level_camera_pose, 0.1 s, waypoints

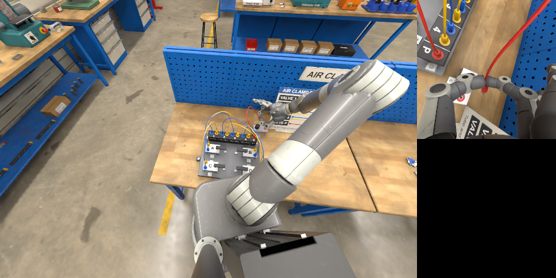R 332 741 609, -54 78 30, -17 -46 87, 0, tips 0 -14 158, 30 118 163, 0 6 161, -30 118 162. Base. Camera 894, 0 85 52, 100 0 0
R583685402446578530483454587000t500500500i500500500m500500500r500500500 B500500500

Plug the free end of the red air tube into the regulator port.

R594682395445568549522454586000t500504498i500500501m500493496r500500501
